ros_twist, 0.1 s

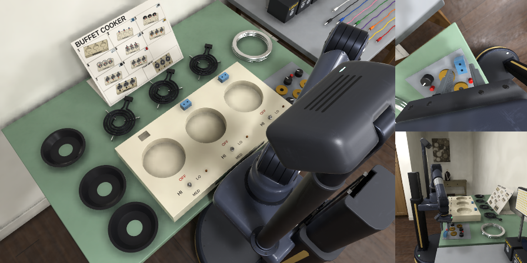R 210 -534 65, 0 1 -100, -97 25 1, 41. Base. Camera -62 429 1118, 37 -33 -87, -66 -75 0

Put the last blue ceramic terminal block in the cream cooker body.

twist: {linear: {x: 0.002, y: 0.001, z: -0.018}, angular: {x: -0.03, y: -0.03, z: -0.04}}
gripper: {position: 0.041}
cmd_vel: {linear: {x: 0.000, y: 0.000}, angular: {z: 0.00}}
